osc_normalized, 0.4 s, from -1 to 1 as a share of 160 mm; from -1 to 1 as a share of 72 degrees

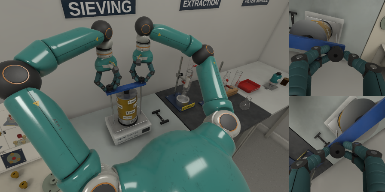R 454 -86 332, 0 1 -100, 63 78 1, 26, tips 0 -22 146, 12 21 147, -12 21 146. L 456 77 331, 1 0 -100, -15 99 0, 26, tips 0 21 146, 12 -22 147, -12 -21 147. Base. Camera -99 218 729, 67 -39 -63, -48 -88 4

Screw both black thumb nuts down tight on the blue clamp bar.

[0.000, 0.006, -0.003, -0.002, 0.008, -0.399, 0.87, 0.000, 0.107, -0.030, 0.000, -0.042, -0.017, 0.000, -0.042, -0.016, 0.002, -0.004, -0.001, 0.000, -0.001, -0.409, 0.87, 0.000, -0.058, -0.023, 0.000, 0.059, -0.016, 0.000, 0.061, -0.024, 0.000, 0.000, 0.000]
